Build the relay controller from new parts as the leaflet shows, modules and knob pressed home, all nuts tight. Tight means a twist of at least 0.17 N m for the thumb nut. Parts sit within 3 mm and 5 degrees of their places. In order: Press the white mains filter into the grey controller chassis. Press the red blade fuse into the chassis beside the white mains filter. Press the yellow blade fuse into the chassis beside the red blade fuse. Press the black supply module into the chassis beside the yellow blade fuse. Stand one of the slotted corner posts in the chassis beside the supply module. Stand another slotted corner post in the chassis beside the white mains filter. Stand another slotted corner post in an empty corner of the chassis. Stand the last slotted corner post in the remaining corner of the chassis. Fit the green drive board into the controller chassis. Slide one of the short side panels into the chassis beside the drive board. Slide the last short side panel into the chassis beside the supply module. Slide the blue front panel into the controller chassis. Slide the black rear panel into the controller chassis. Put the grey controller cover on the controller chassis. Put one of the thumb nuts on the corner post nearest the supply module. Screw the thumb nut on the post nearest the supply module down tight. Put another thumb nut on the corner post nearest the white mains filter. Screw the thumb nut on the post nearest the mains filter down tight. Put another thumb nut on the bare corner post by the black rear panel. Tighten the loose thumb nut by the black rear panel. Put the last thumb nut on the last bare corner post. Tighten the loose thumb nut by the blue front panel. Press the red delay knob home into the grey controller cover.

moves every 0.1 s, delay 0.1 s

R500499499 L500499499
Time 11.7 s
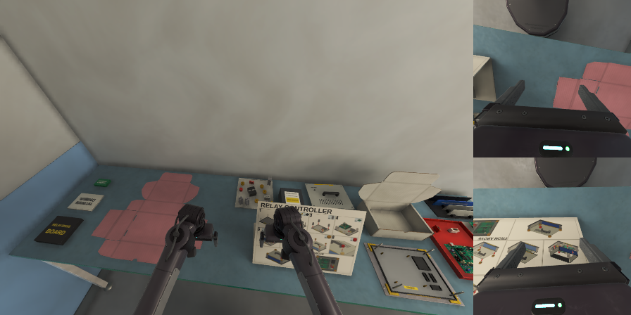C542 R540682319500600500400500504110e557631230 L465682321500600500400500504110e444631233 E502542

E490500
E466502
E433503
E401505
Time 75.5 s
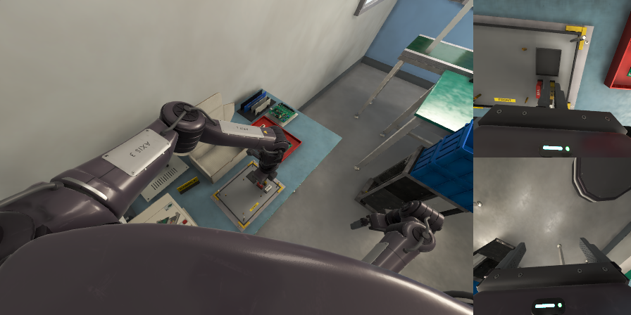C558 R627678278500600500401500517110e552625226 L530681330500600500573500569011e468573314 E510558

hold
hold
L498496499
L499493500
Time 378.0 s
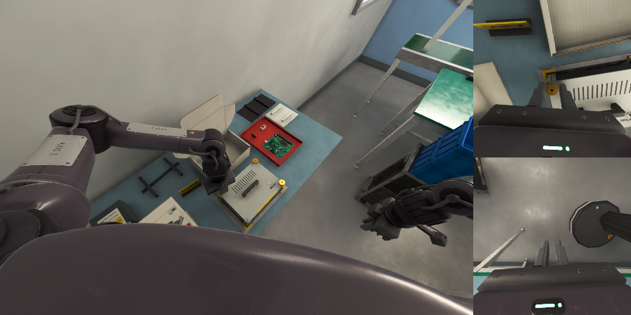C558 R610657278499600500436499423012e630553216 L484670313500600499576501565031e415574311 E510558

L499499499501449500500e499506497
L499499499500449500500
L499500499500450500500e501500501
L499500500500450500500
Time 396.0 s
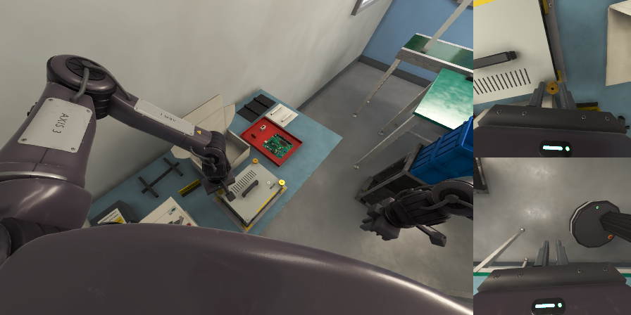C558 R610657278499600500436500423012e630553216 L484670313500600500421500438031e425555319 E510558

L499500499500448500500
L499500500500448500500
L499500500500448500500
L499499499501449500500e494510497
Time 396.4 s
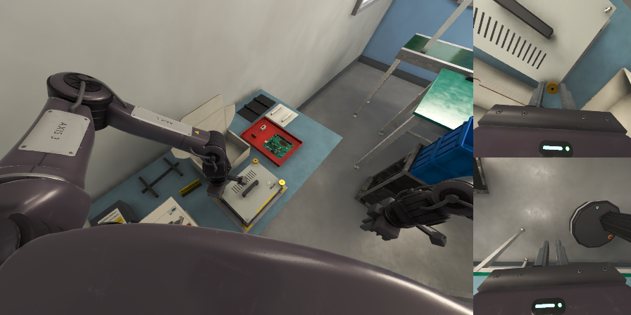C558 R610657278499600500436500423012e630553216 L484670313499600500490500401031e421561317 E510558

L499499499501449500500
L499500499500448500500
L498500499500448500500
L499500499500448500500
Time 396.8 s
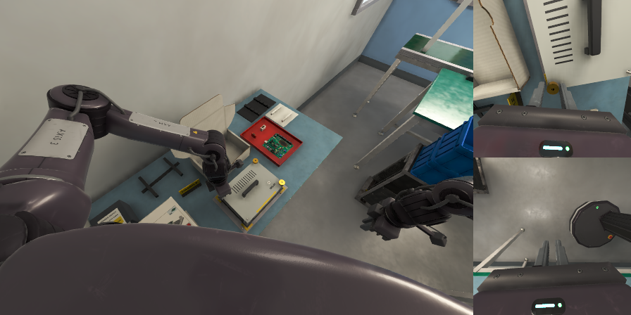C558 R610657278499600500436500423012e630553216 L484670313499600500563500423031e419566315 E510558

L499500499500448500500e497509497
L499499499500448500500
L500499499501449500500
L499500499501449500500
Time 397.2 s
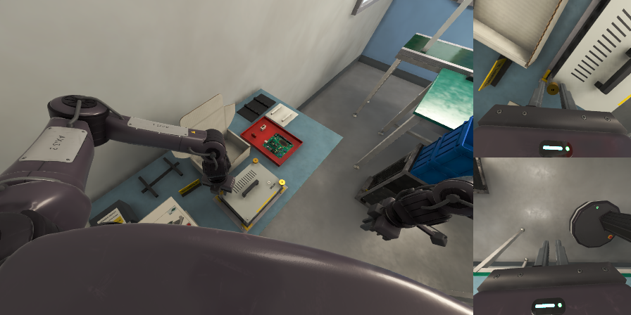C558 R610656278499600500436500423012e630553216 L484669313500600500600500491031e417570313 E510558

L499500500500448500500
L498500499500448500500e498508496
L499500499500448500500
L499499499500448500500
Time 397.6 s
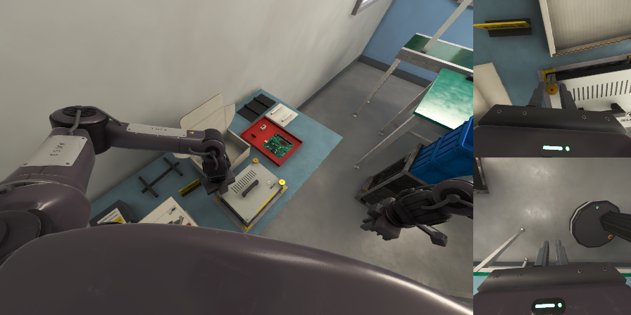C558 R610657278499600500436500423012e630553216 L484670313500600500576500565031e415575311 E510558

L499499499500448500500
L499500499500449500500e499502499
L499500500500449500500e501497502
L500499500500448500500
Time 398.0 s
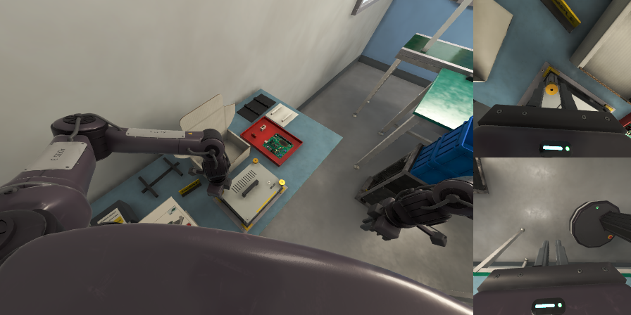C558 R610657278499600500436500423012e630553216 L484670313500600499508501600031e414576310 E510558

L499499499500448500500e501501500
L499500499500448500486e500498501
L499500499500448500500
L499499499500452500500
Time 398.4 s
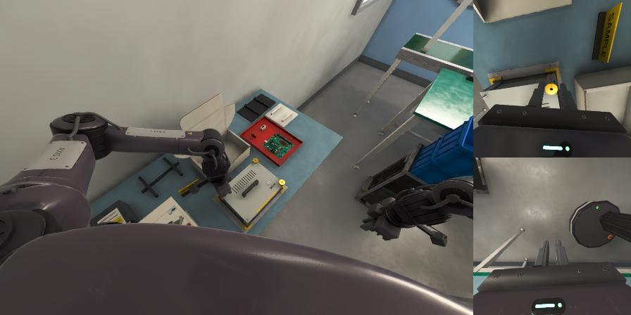C558 R610657278499600500436500423012e630553216 L484670313500600500434500575031e414578309 E510558

L499500499500469500500
L498499500501490500500
L498499500501517500500e502494504
L498499500500540500500
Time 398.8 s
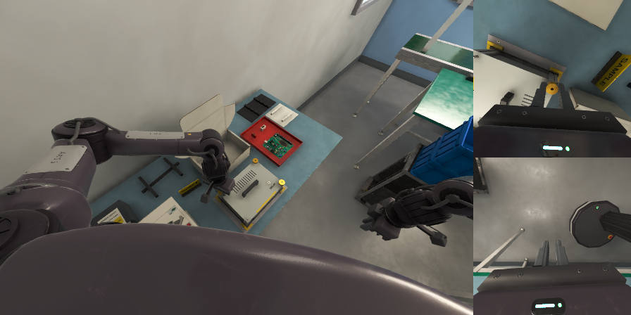C558 R610657278499600500436500423012e630553216 L484670313501600500413501549024e413578309 E510558

L498499500500550500490
L498499500500552500500
L498499500500551500500e504489506
L498499500500551500500
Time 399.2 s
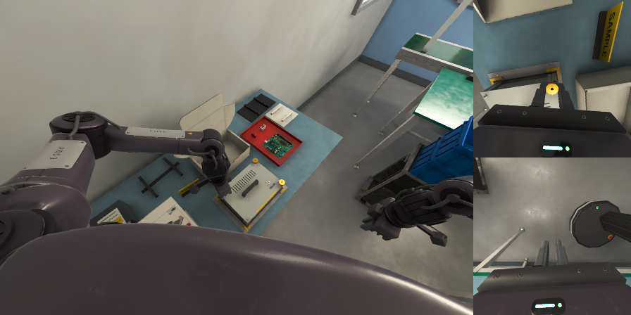C558 R610656278499600500436500423012e630553216 L484670313500600499468501595023e415574311 E510558

L498499500500552500500
L498499500500552500500e505489506
L498499500500552500500
L498499501500552500500
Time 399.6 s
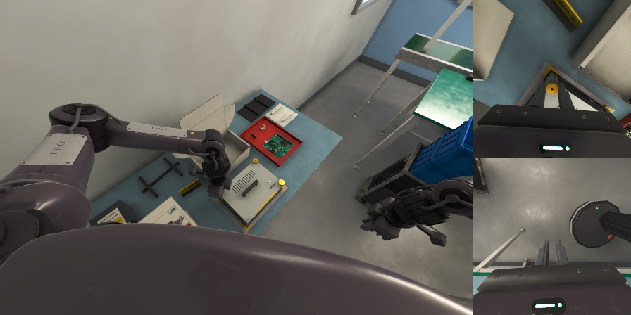C558 R610657278499600500436500423012e630553216 L484670313500600499543501590023e417571313 E510558

L498499501500552500500e506488506
L498499501500551500500
L498499501500551500500
L498499501501552500500e508486506
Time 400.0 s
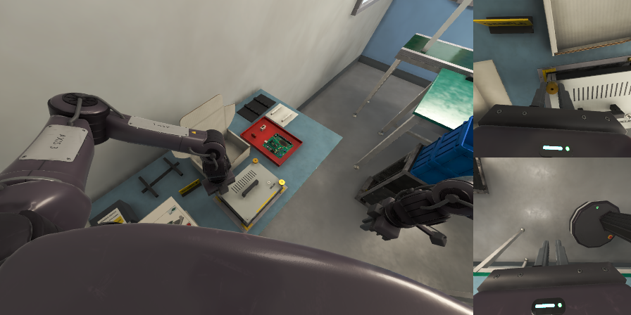C558 R610657278499600500436500423012e630553216 L484670313500600499594501535023e419566315 E510558

L498499501501552500500
L498499501500552500500
L498499501500552500500
L498499501501552499500
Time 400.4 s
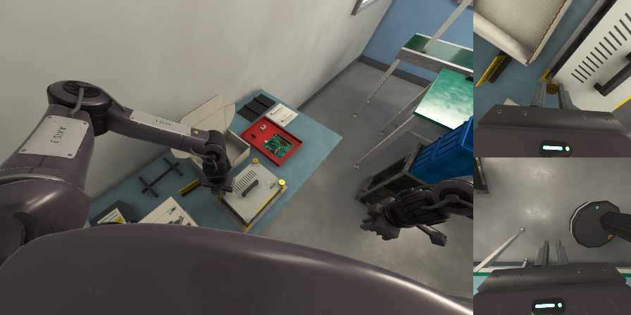C558 R610657278499600500436500423012e630553216 L484670313499600499591500459023e422561317 E510558

L498499501501552499500e509485504
L498499501500552500500
L498499501500552500500
L498499501501552500500e504496501
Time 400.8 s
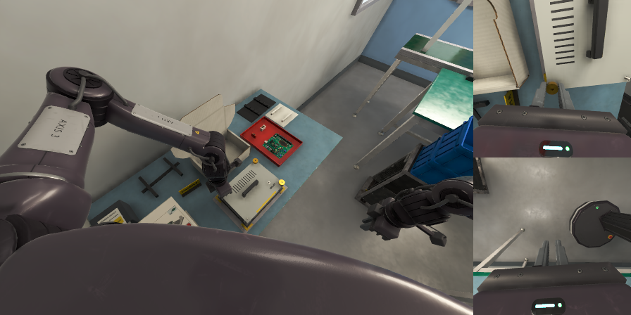C558 R610657278499600500436500423012e630553216 L484670313500600500537500407023e425555319 E510558

L498499501501553500500e502500500
L498499501500553500500e499501500
L498499501501554500500
L499499500501553500500e501498501
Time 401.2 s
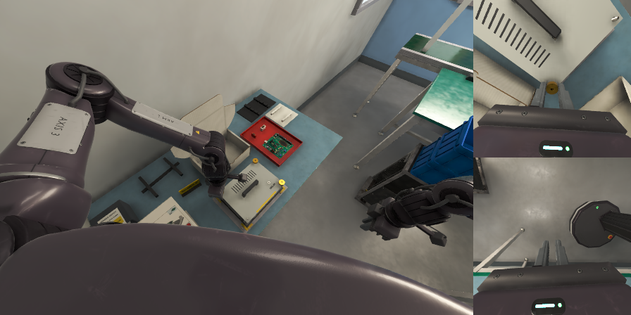C558 R610657278499600500436500423012e630553216 L484670313500600500463500407024e425555319 E510558

L500499500500543500500
L500499499500531500500
L500499499500521500500
L499499499500513500500
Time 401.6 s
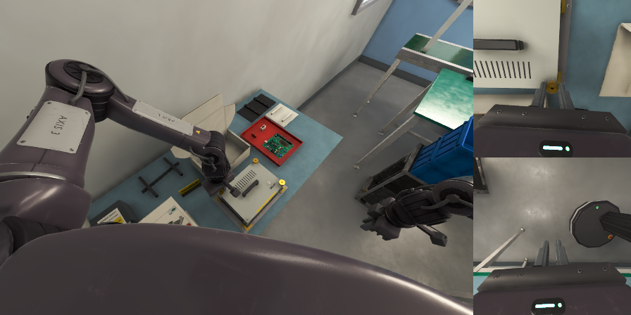C558 R610656278499600500436500423012e630553216 L484670313500600500419500441024e427553319 E510558

hold
L499499499500502500500
hold
hold
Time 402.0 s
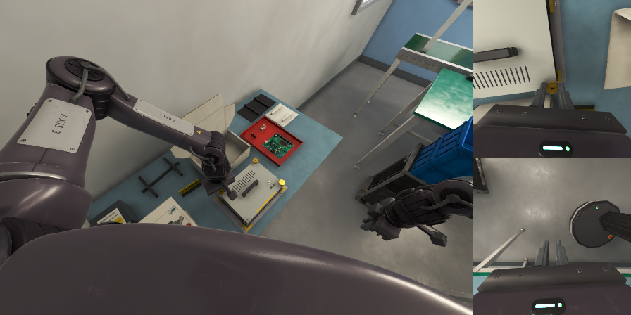C558 R610656278499600500436500423012e630553216 L484670313500600500415500448023e427553319 E510558

hold
L499499499500507499500
L499499499500513499500
L499499499500512500500
L499499499500509500500
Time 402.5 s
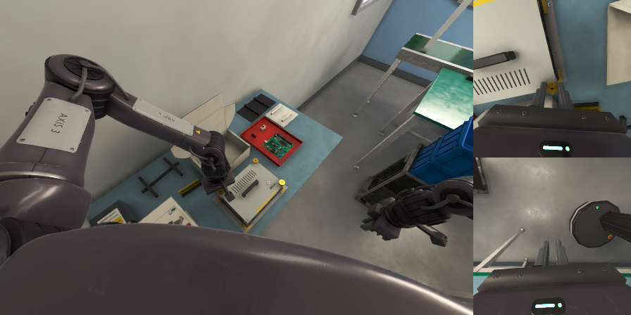C558 R610656278499600500436500423012e630553216 L484670313500600500409500459023e427552319 E510558

hold
hold
hold
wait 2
L499499499501509500500
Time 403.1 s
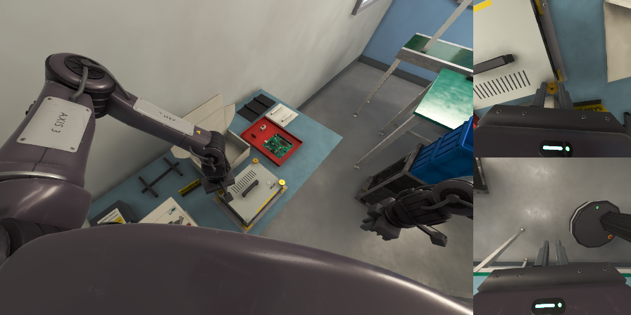C558 R610656278499600500436500423012e630553216 L484670313500600500408500462023e427552319 E510558

L499499499501514500500
L499499499500513500500
L499499499500510500500
L499499499500506500500
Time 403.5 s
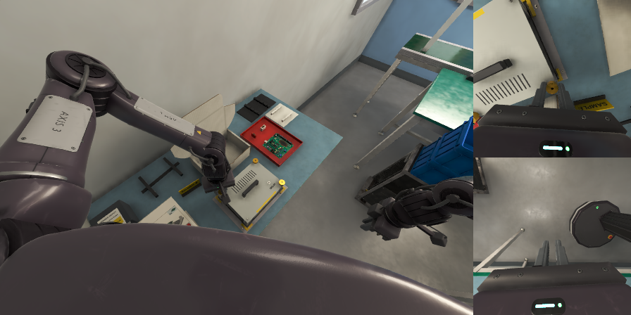C558 R610657278499600500436500423012e630553216 L484670313500600500403500475024e428551320 E510558

hold
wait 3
L499499499500502500510
hold
hold
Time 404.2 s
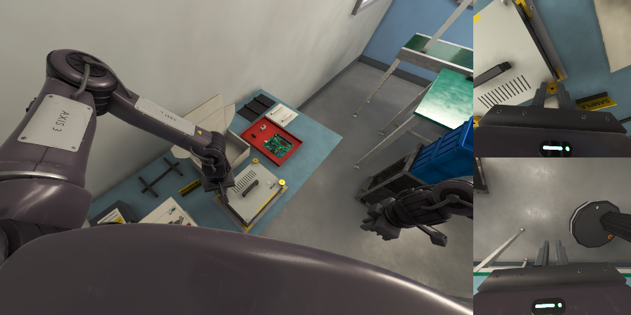C558 R610656278499600500436500423012e630553215 L484670313500600500402500478024e429550320 E510558

hold
hold
hold
L499499499
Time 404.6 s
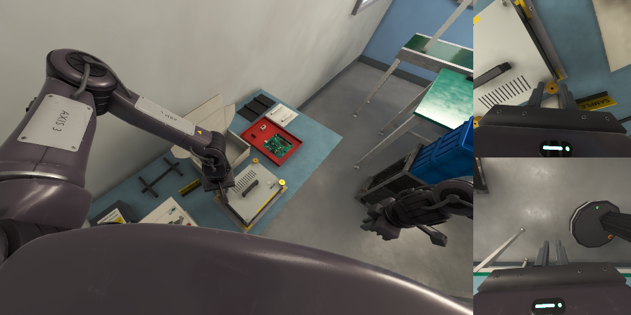C558 R610657278499600500436500423012e630553216 L484670313500600500402500479034e429550320 E510558

L499497500
L499493500
L499489499
L498481499500498500500
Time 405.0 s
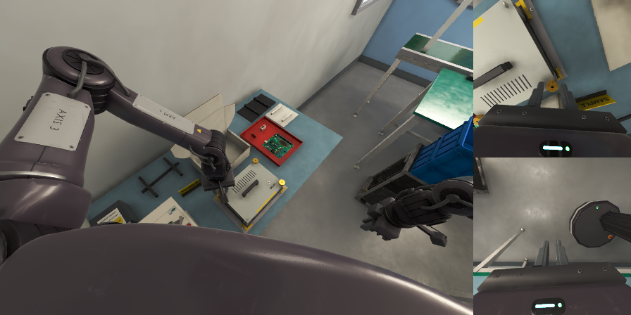C558 R610657278499600500436500423012e630553216 L484667313500600500402500480034e428548319 E510558

L498470499500495500500
L496463503500486500500
L490463508500474500500
L482466513500466500500
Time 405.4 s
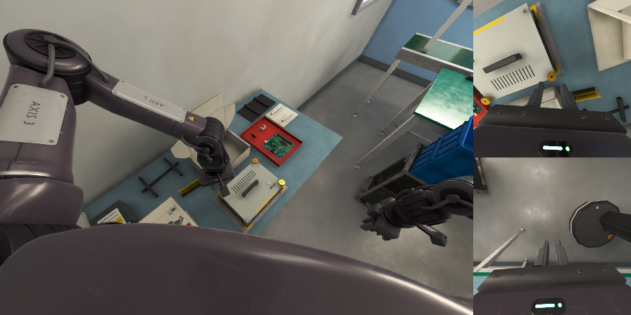C558 R610657278499600500436499423012e630553216 L482652315500600500409500458034e421541317 E510558

L473472515500463500500
L465480511500461500497
L459488504500459500500
L456493498500458500500
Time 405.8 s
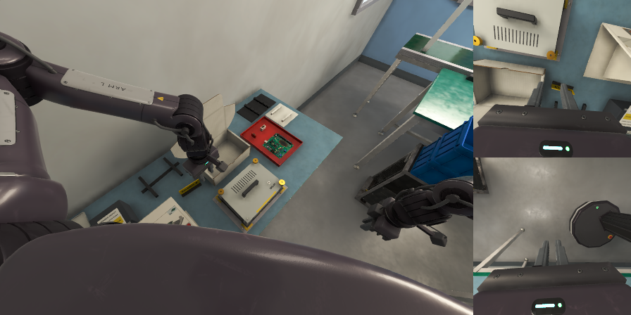C558 R610657278499600500436499423012e630553215 L468643320500600500449500414034e404538308 E510558

L456496495500458500500e461504470
L455496494500458500500e465505467
L456497495500457500500
L456498494500456501500
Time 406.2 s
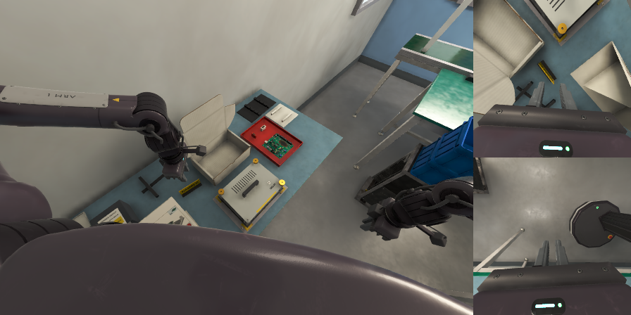C558 R610657278499600500436500423012e631553216 L449642318500600500512500401031e386542292 E510558

L456498493500456501500
L456499493500455500500
L456500492500455500500
L456501491500455501500
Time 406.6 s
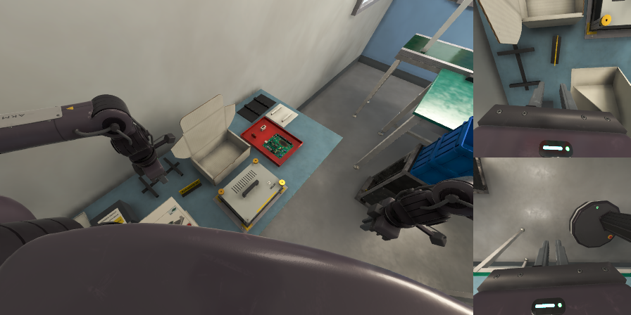C558 R610657278499600500436500423012e631553216 L429641315500600500573500432031e375549272 E510558

L456502490500454501500
L457502489500454500500
L457502489500454500500e494506463
L458503488500453501500e497498468
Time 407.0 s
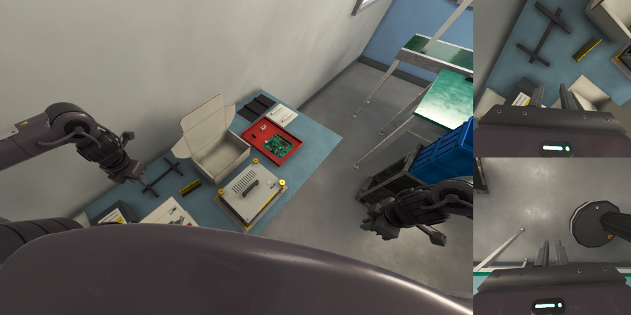C558 R610657279499600500436500423012e631553216 L410642311501600500600499496031e371554252 E510558

L458504486500453501500e498491471
Re500499501 L459504485500454500500e500486473
L460506482500454500500e503488474
L462506480500453501500e503494474
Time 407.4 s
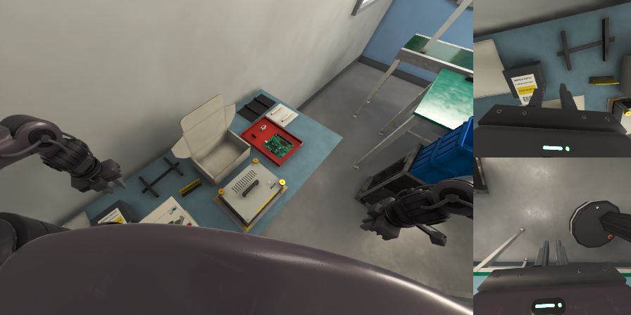C558 R610657279499600500436500423012e631553216 L392644304500600499577500563031e371550239 E510558

L463507477500453501500e504498473
L464508475500454500500e505500474
L465508474500454500500e505502474
L466508473500454500500e507501475
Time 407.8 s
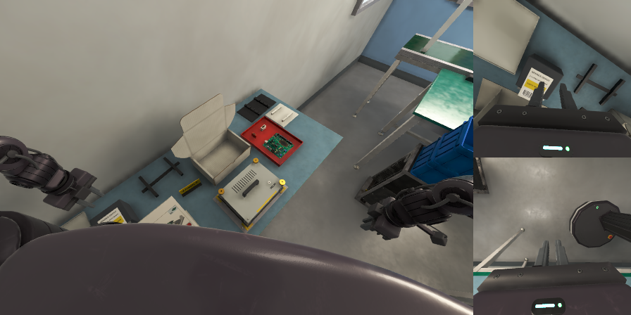C558 R610657279499600500436500423012e631553217 L376648294500600499516501599031e373550227 E510558

L466508474500454501500e506503479
L466508474500455501500e507505481
L465508474500455500500e506505485
L465508473500455500500e506507486
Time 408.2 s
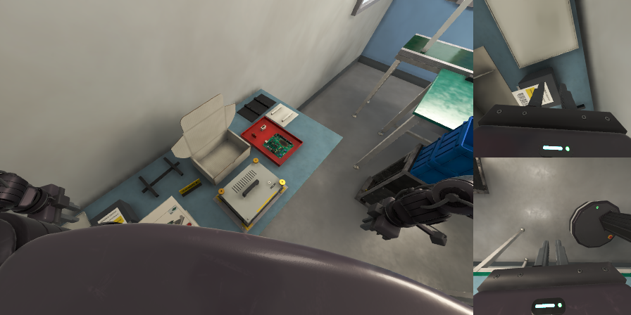C558 R610656279499600500436500423012e631553217 L360652283501600500448501586031e376551218 E510558

L465507474500456500500e505510489
L465507474500456500500e505510490
L465506475500456501500e504509493
L465506474500457501500e502510497
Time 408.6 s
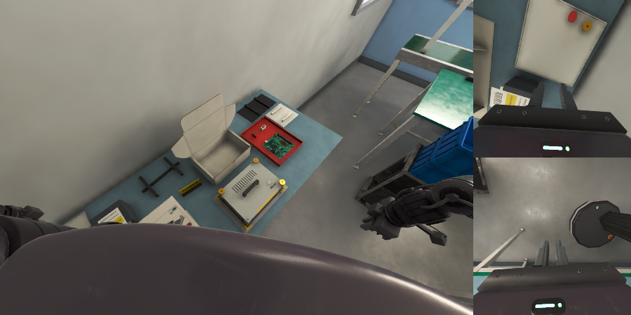C558 R610656279499600500436500423012e631553217 L345655271500600500406500533031e379555214 E510558

L465507474500458500500e501510500
L465507474500459500500e500512502
L465506475500460500500
L465509476500460501500
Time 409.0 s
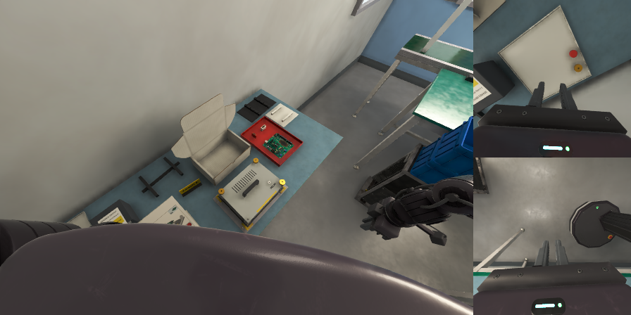C558 R610656279499600500436500423012e631553217 L329658260501600500404501470031e379560215 E510558

L466515479500461501500
L470523485500467500500
L477528494500475500500
L484526499499485501500e497522530
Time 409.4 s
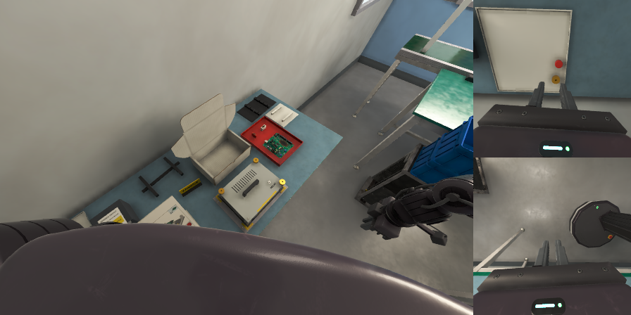C558 R610656279499600500436500423012e631553217 L316668254501600501431501428031e376567226 E510558

L491518501499494501500
L497509501
hold
hold
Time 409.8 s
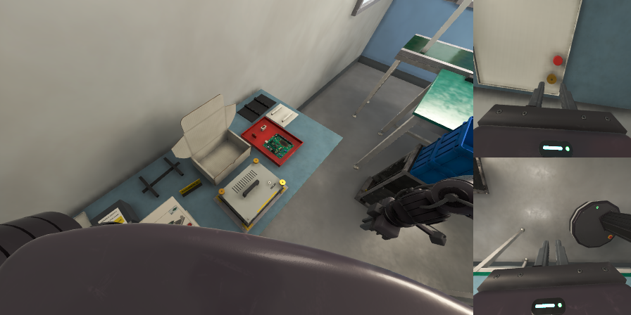C558 R611657279500600500436500423012e631553217 L313674255500600500435500424031e376572233 E510558

hold
L501500499
hold
hold
